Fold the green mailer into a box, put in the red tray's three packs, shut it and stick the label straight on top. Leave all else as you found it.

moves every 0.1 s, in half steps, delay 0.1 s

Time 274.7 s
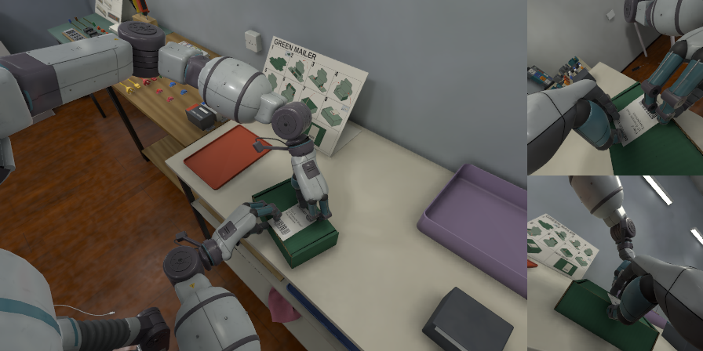C549 R490675359562565544553424537022t521536653i530579654m505579654e499655224 L517673366500600500453500588023t523462652i530421654m506417654e412590441

hold
R503502503
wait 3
R506502503t500500501
R509502505
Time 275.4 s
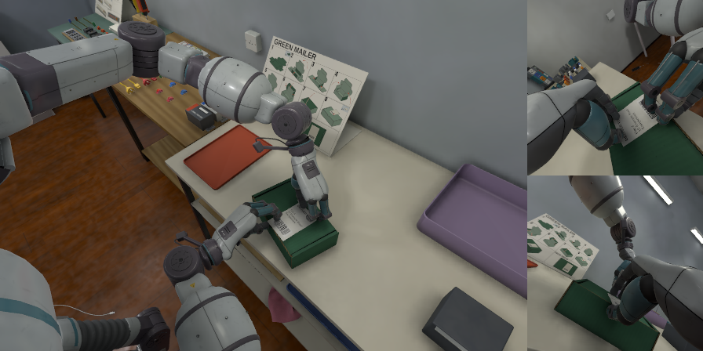C549 R491675359562565544553424537022t521536653i530579654m505579654e499655225 L517673366500600500453500588023t522462652i530421654m506417654e412590441

hold
R507502504t500502500
hold
hold
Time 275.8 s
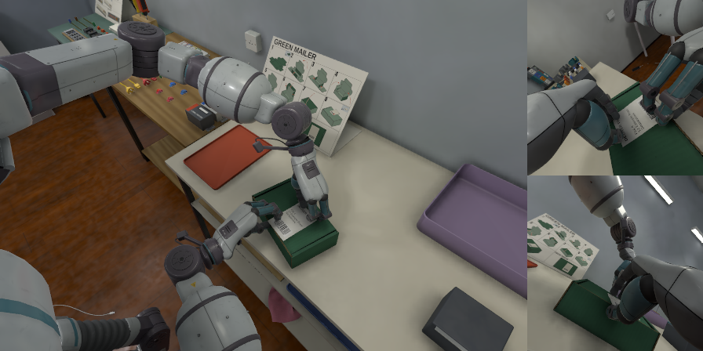C549 R491675359562565544553424537023t521535654i530579654m505579654e499655225 L517673366500600500453500588023t522462652i529420654m506417654e412590441

R504498501
R504494501t500503499
R504494501
R504492501e507496504
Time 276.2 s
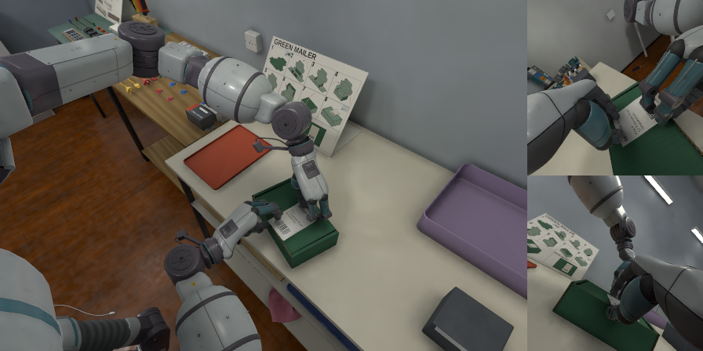C549 R491674359562565544553424537024t521534654i530579654m505579654e499655225 L517673366500600500453500588023t522462652i530420654m506417654e412590441

R503490503t500505499e509494505
R503488503
R503488503t501505499
R504488501
